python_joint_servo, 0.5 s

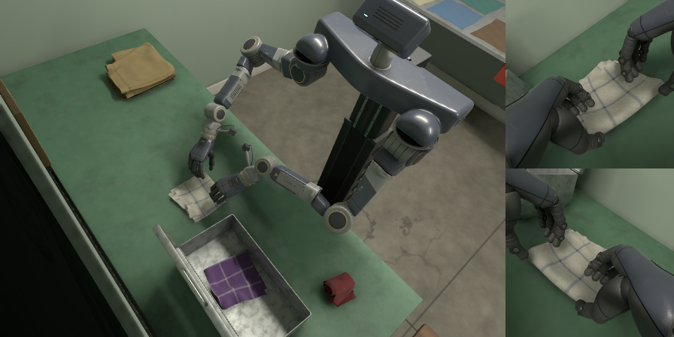R joints 88 66 -117 93 90 -24 -15, 453 -291 851, 5 29 -96, 96 25 12, 40, tips 15 19 124, 21 74 126, 4 74 125, -13 75 122, -28 77 110. L joints -5 43 -77 75 4 -58 77, 460 -180 852, 5 -26 -96, -96 25 -12, 43, tips 15 -18 125, 21 -76 125, 4 -76 126, -12 -76 122, -27 -78 109. Torso joints 635. Base. Camera 934 405 2041, -43 -41 -80, -77 63 10
right.servo_j([1.529, 1.155, -2.041, 1.618, 1.579, -0.413, -0.264])
right.gripper.move(0.040)
right.move_thumb(0.015, 0.019, 0.124)
right.move_index(0.021, 0.074, 0.126)
right.move_middle(0.004, 0.074, 0.125)
right.move_ring(-0.013, 0.075, 0.122)
right.move_little(-0.028, 0.077, 0.110)
left.servo_j([-0.087, 0.745, -1.346, 1.318, 0.072, -1.018, 1.343])
left.gripper.move(0.043)
left.move_thumb(0.015, -0.018, 0.125)
left.move_index(0.021, -0.076, 0.125)
left.move_middle(0.004, -0.076, 0.126)
left.move_ring(-0.012, -0.076, 0.122)
left.move_little(-0.027, -0.078, 0.109)
torso.move(0.635)
base.move(0.000, 0.000, 0.000)

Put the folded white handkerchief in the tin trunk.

right.servo_j([1.541, 1.085, -2.045, 1.556, 1.620, -0.417, -0.371])
right.move_ring(-0.013, 0.074, 0.122)
right.move_little(-0.028, 0.076, 0.110)
left.servo_j([-0.098, 0.713, -1.349, 1.261, 0.032, -0.962, 1.365])
left.move_index(0.021, -0.075, 0.125)
left.move_little(-0.028, -0.078, 0.109)
